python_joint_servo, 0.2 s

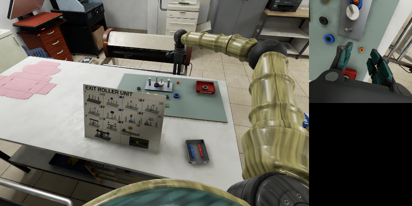R joints 98 52 69 67 100 78 -45, 881 -547 136, 0 0 -100, 85 -53 0, 51. Torso joints 817. Base. Head -24 46. Camera 124 -34 727, 64 -28 -72, -41 -91 0
arm.servo_j([1.703, 0.916, 1.210, 1.164, 1.752, 1.369, -0.792])
arm.gripper.move(0.051)
torso.move(0.817)
base.move(0.000, 0.000, 0.000)
head.move(-0.422, 0.799)

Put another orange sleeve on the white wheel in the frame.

arm.servo_j([1.666, 0.919, 1.201, 1.122, 1.753, 1.333, -0.837])
head.move(-0.420, 0.798)
